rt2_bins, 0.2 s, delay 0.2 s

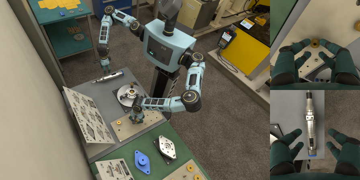R 317 -349 101, 0 0 -100, -36 -93 0, 59, tips 19 -38 131, 19 38 131, -19 37 131, -19 -38 131. L 445 132 44, 0 0 -100, 44 -90 0, 19, tips 18 17 131, 19 -17 131, -19 -17 131, -19 17 131. Base. Camera 845 428 1079, -45 -38 -81, -69 72 5

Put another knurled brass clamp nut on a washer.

0 128 128 128 128 128 128 120 128 128 128 128 128 128 128 128 128 128 128 128 128 128 125 128 128 128 213 128 128 128 128 129 128 128 128 128 128 128 128 128 128 128
